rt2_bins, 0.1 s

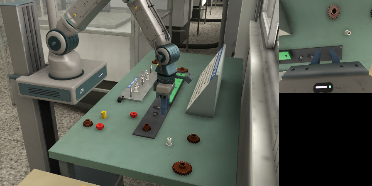R 566 -118 90, -1 0 -100, -1 -100 0, 32. Base. Camera 783 -1083 632, -29 86 -43, 95 31 0

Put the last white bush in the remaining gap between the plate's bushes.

0 137 111 127 128 128 128 181 128 128 128
